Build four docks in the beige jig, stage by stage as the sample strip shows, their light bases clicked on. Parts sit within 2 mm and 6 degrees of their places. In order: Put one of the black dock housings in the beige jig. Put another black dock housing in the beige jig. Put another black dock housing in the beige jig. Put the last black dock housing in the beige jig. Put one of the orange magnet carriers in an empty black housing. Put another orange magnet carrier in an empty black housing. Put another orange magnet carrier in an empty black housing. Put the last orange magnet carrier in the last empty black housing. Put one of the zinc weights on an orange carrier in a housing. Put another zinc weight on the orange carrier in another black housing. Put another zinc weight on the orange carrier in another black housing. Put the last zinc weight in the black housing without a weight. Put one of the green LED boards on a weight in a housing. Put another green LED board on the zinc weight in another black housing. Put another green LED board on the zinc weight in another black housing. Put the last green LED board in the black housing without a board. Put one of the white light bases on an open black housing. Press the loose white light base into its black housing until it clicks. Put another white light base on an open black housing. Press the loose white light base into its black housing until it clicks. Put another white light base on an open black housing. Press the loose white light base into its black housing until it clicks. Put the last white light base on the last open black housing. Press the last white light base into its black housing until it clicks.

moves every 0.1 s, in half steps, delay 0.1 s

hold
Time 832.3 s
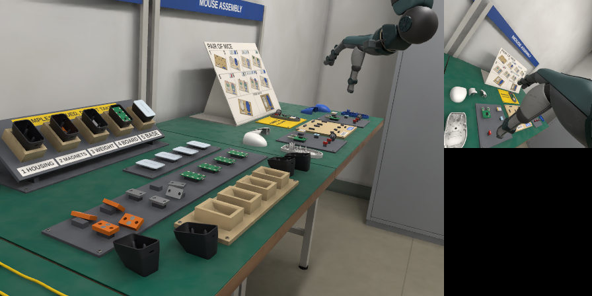C516 R582520515479588543469452582096t515488623i524605624m506606625e592406501

hold
Ri501500500
Ri502500500m501500500
Rm502500500
Rm502500500
hold
Ri501500500
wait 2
B500500502
B500500508
B500500516
B500500525
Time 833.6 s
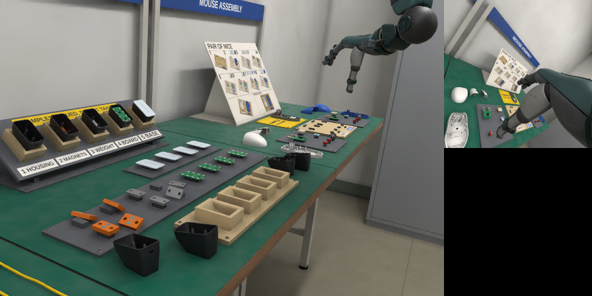C516 R581520514478588543468452582096t515488623i524605624m506606625e592406501

B500500532
R498500499 B500500540
B500500546
B501500553
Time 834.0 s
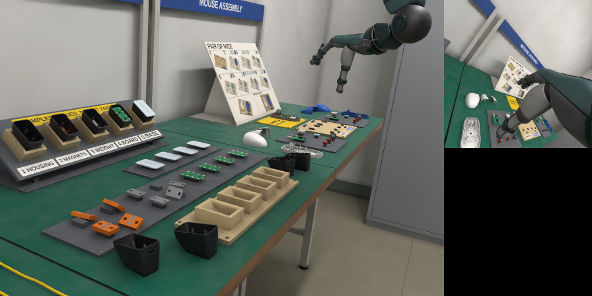C516 R571521508474588540460452578096t515488623i524605624m506606625e584406496

B501500559
B500500565
B500500569
B500500574
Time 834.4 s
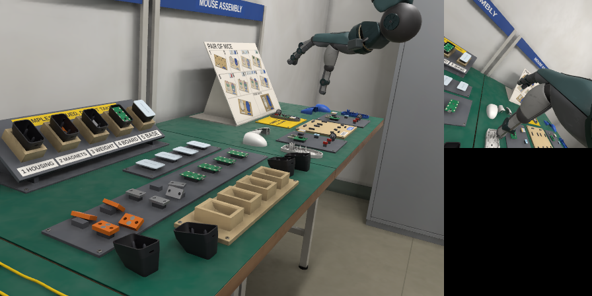C516 R555521495467588535446452570096t515488623i524605624m506606625e571406486

B500500578
R498500499 B500500580
B501500582
B501500584
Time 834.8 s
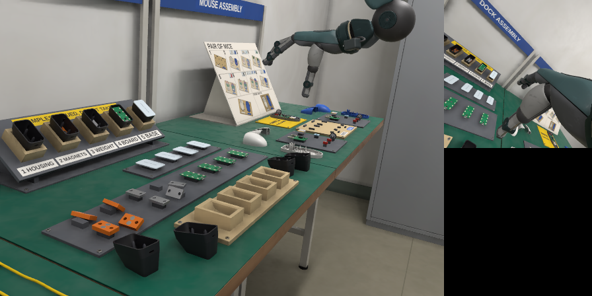C516 R540521474460588526432452555096t515488623i524605624m506606625e557406470

R498500499500500500500 B501500585
B500500584
B500500583
B500500581
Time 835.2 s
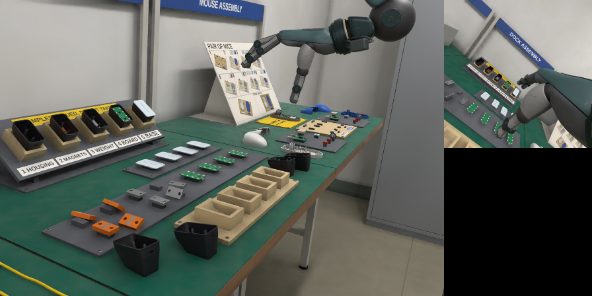C516 R528521448455588515420452536096t515488623i524605624m506606625e546406448

B501500579
R500500500 B501500576
B500500572
B500500566
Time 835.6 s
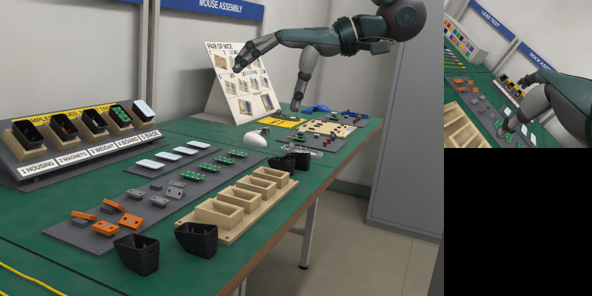C516 R524521422452588504414452517096t515488623i524605624m506606625e541406426

B500500561
B500500555
R500500500 B500500549
B501500542
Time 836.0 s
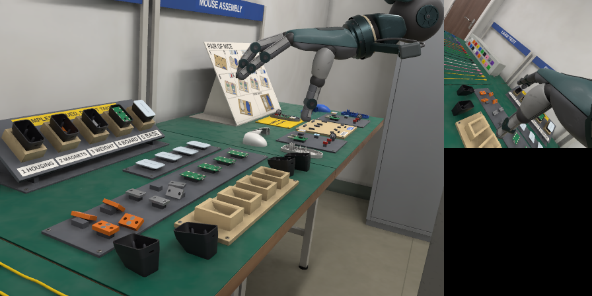C516 R525521402452588496412452501096t515488623i524605624m506606625e541406408

R499500502 B501500535
B500500527
B500500519
B500500512
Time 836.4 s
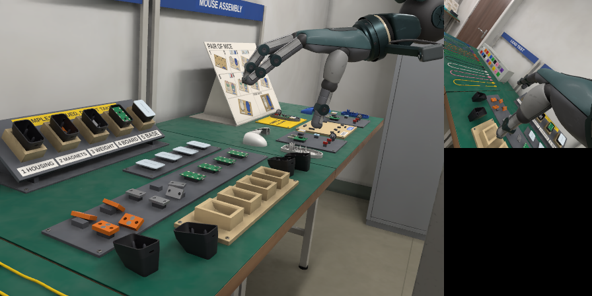C516 R527521391453588491412452493096t515488623i524605624m506606625e543406398

R502500501 B498500507
B490500512
B478499527
B464499545
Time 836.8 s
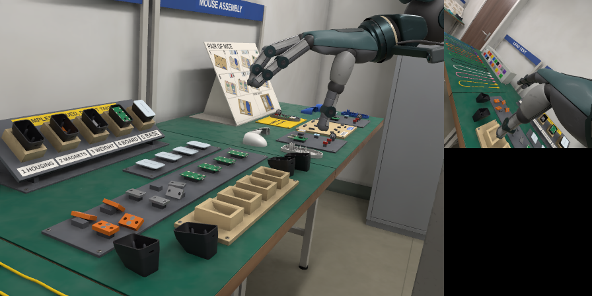C516 R529521389453588490413453489096t515488623i524605624m506606625e545406396

R506496502 B454498557
B447497565
B446497568
B448497563
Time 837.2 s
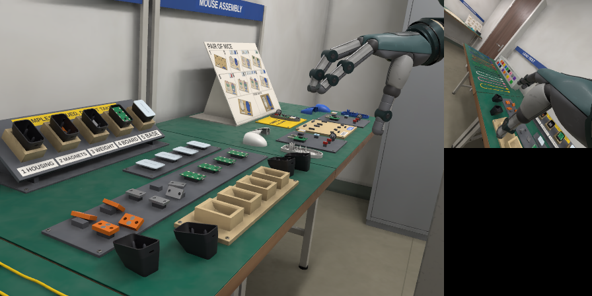C516 R551520385456588481416452474096t515488623i524605624m506606625e562406395

B456498555
B466498543
B479499526
R495502497
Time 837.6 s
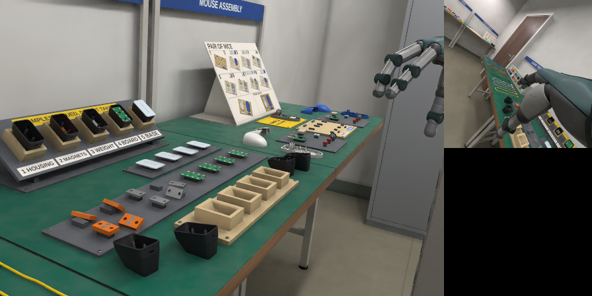C516 R570520386459588475421452462096t515488623i524605624m506606625e581406397

hold
hold
hold
hold
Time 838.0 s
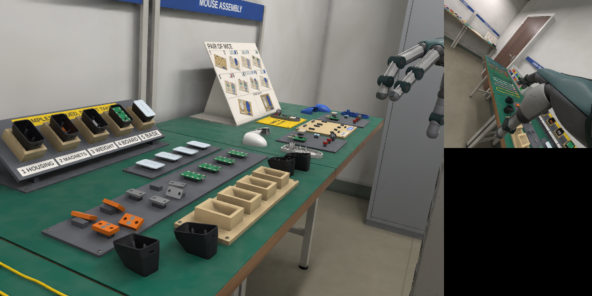C516 R569521386459588475421452462096t515488623i524605624m506606625e582406397

R492502509500504500500t500508501i500489501m500492500
R482508517500508500500t500511501i500485501m500488500
R472512534502512497500t500513501m500488500
R462516554504518493500t500505500i500496500m500495500
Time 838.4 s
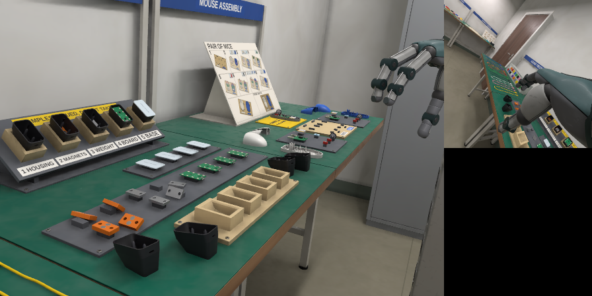C516 R567522388459588476419453464083t515497624i524593626m506597625e581407399

R455520571505524489500t500505500i500498500m500495500
R452524583506526484500t500504500i500497500m500498500
R452526591507528483500t500516500i499492500m500493499
R456528596508528481500t500506500i500498500m500497500
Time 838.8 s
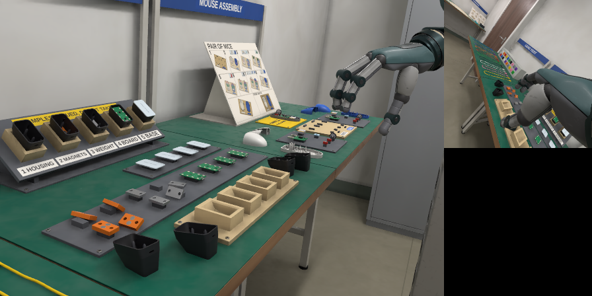C516 R558526404464592487410461478072t515503624i524589625m506592625e577405411

R462530597506528480500t500498500i500502500m500499500
R466530598504528479500
R471530601504526476500
R477530603504526476500
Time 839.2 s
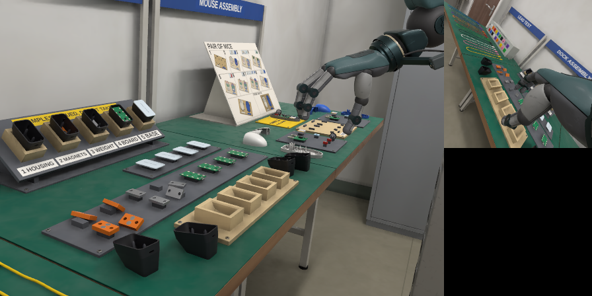C516 R550533424477597496403476496069t515505625i524589625m506590625e574403428

R484530604502526475500
R488532605499526476500
R492534605498526477500
R497534606498526477500
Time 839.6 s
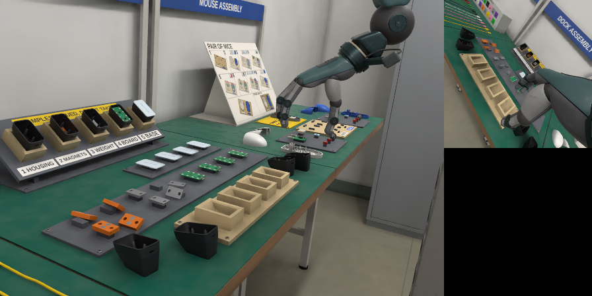C516 R548541446494600499401494515070t515504625i524589625m506590625e575401444

R504534606497524479500
R510536605496524481500
R515538604495524482500
R520536600496524485500
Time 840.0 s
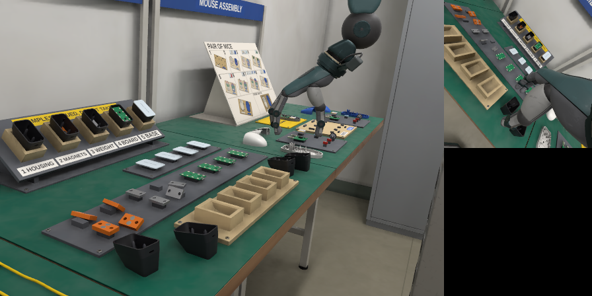C516 R549548467509599496406510533070t515504625i524589625m506590625e577405460

R522532589496522488500
R521528577497518491500
R518520555499512494500
R513512535501508498500
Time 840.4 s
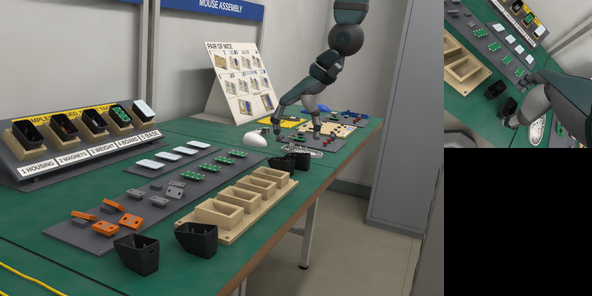C516 R553555484517598490413519546070t515504625i524589625m506590625e580410473

R508506517
hold
hold
R500498500500500500500
hold
